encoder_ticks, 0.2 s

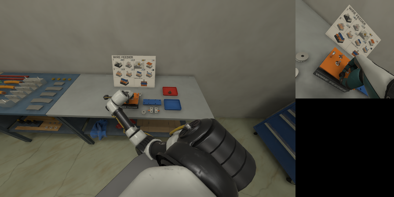R joints 21 -5 88 -38 -77 43, 539 -294 89, 8 -14 -99, 70 -70 15, 5, tips 15 32 124, 16 59 126, 7 45 63, -10 43 56, -22 41 51. Torso joints 432. Base. Head -43 47. Camera 52 -57 675, 50 -46 -73, -68 -74 0
2282,1993,3053,1612,1176,2536,5,15,32,124,16,59,126,7,45,63,-10,43,56,-22,41,51,432,0,0,2048,1563,2582

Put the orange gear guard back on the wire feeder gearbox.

2277,1993,3049,1610,1183,2542,0,17,44,121,18,47,121,7,45,63,-10,43,56,-21,41,51,432,0,0,2048,1563,2582
